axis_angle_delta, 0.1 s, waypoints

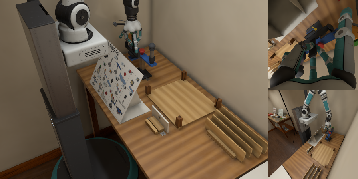R 417 133 248, 0 0 -100, 100 0 0, 2, tips 0 -7 146, 100 -33 140, 6 8 146, -6 8 146, -90 -29 145. Base. Camera -225 -1072 1024, 36 68 -64, 87 -49 -4

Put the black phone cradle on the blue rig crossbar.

position: 0.0 0.0 -1.1; rotation: 0.25 -0.75 0.61 0.6; gripper: 2.1; thumb: 0.0 2.9 -2.4; index: 0.0 0.0 0.0; middle: -1.6 -2.4 -2.2; ring: 1.5 -2.3 -2.0; little: 0.0 0.0 0.0
base: 0.1 0.0 0.0
